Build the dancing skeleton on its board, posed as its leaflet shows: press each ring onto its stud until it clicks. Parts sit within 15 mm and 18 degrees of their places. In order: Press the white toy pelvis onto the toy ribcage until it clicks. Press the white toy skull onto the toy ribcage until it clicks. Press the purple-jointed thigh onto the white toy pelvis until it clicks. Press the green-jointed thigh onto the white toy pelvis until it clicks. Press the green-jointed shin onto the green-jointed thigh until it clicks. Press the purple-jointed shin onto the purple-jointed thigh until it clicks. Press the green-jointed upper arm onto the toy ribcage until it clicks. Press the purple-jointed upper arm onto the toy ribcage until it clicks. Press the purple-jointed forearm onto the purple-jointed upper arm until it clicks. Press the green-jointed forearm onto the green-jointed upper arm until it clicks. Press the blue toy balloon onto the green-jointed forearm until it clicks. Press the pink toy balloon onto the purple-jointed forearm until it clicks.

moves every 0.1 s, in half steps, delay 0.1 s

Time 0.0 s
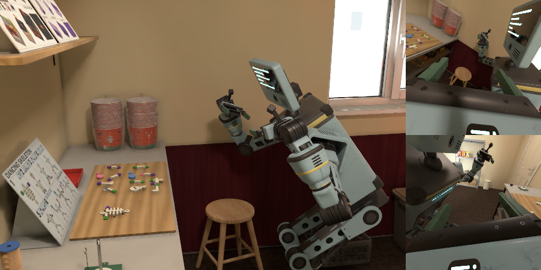C516 R544619749530511405411467468110e562680819 L558602630469516594590473534110e611662569

hold
R500496500 L500496500
R500488500e503486503 L500488500e500490500
R501478501e506474505 L503478500e500480500
R503468500e507464504 L503468500e501470501
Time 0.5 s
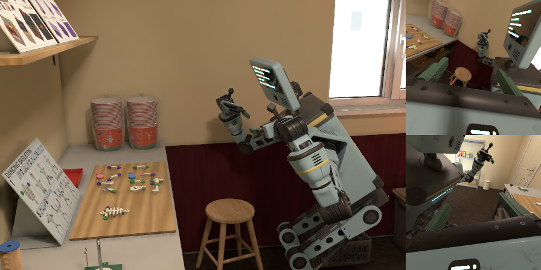C516 R544617749530511405411467468110e562679819 L559600630469516594590473534110e611660569

R501460499e506456503 L500460500e503460500
R500452500e503448503 L500452500e504450498
R500448500e500446503 L500448500e503446497
R500450500500500503500e500448503 L501450501500500503500e503448497
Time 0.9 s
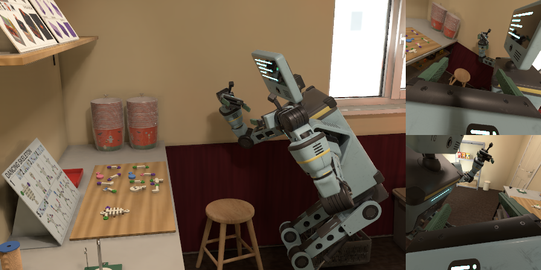C516 R545608749530511405411467468110e563669819 L559590630469516594590473534110e611651568

R500456500e501454501 L500456500e504456498
R500462500500500500500e504460501 L500460500e503460500
R500460500e504460501 L500460500e503460500
R500460500e504460501 L500462500e503460500
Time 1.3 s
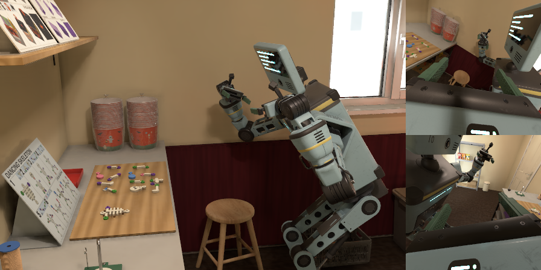C516 R545598749530512405411466468110e563659820 L559580630469515594590474534110e612641568

R501462501e506460500 L501462499e503462500
R500460500e506458500 L500460500e503458500
R500456500e504454501 L500458500e503456500
R500460500e506456500 L500460500e503458500
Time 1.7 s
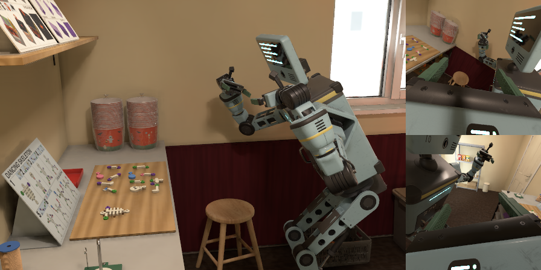C516 R545589749530512405412466468110e564650820 L559571630469515594590474534110e613632568

R500460500e506456500 L501458501e503458500
R501458499e506456500 L500458500e503458500
R501458501e507454501 L501458499e504458501
R501460501e508456500 L501462499e504460501
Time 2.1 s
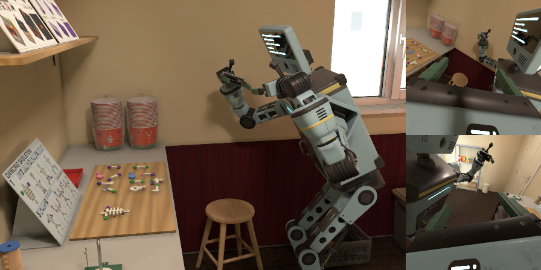C516 R545580749530512405412466468110e565640820 L559562630469515594590474534110e613622568

R500460500e508456500 L501460501e504460501
R499462499e510456498 L500462500e504460501
R500462500e513454498 L500460500e506458503
R500462500e517454500 L499462501e507458504
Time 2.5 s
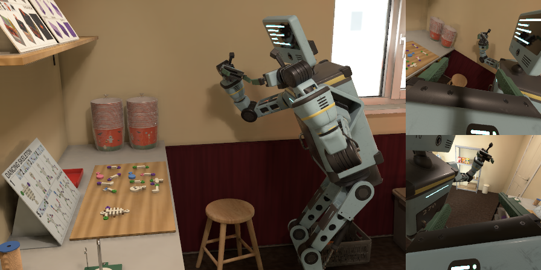C516 R545571749530512405412466468110e567630820 L560554629469515594590474534110e614613568

R499470499e520456499 L497470500e509464505
R497482500e523466499 L496482499e507474507
R494494500e514482500 L494494500500500497500e504486504
R494502500500500497500 L494500500
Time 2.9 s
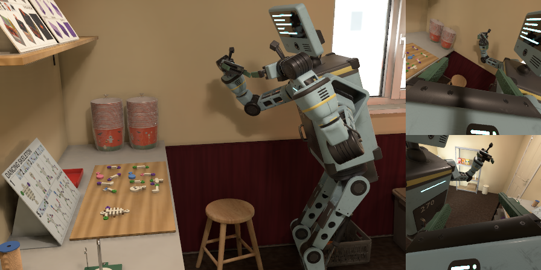C516 R545565749530511405412466468110e571621820 L559548629469515594590474534110e616606569

hold
hold
L503496500
hold
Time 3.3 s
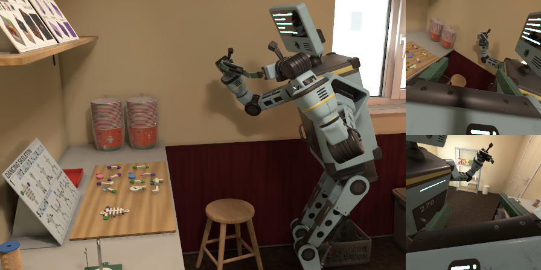C516 R544566749530511405411468468110e571620820 L558548629469516594590473534110e616605570

B501501501
B505503503
B511507506
B517512510
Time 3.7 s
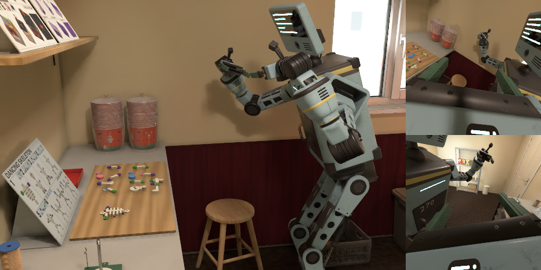C516 R543566748531511405411467467110e570620819 L558548629468516594590473535110e616605569

B522516514
B527520518
B532524521
B537527523
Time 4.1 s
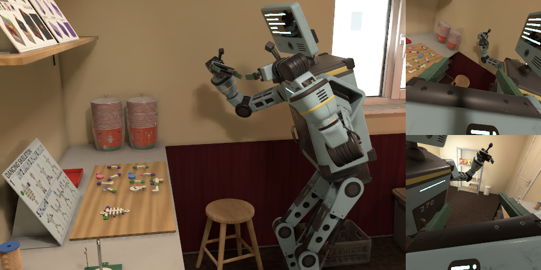C516 R531566735535511407413467463110e557620809 L551548617464516592588473539110e613605561

B541530526
B545532528
B548535530
B550537532
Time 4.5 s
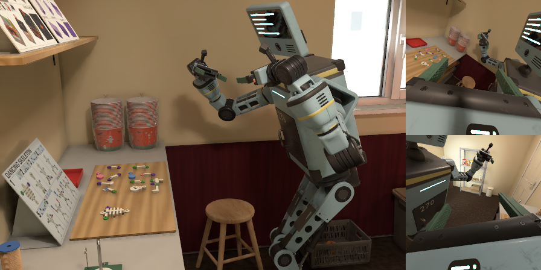C516 R511566712543511410416467456110e532620789 L541548596457516589584473546110e607605546

B551539533
B552539534
B553539534
B553539534
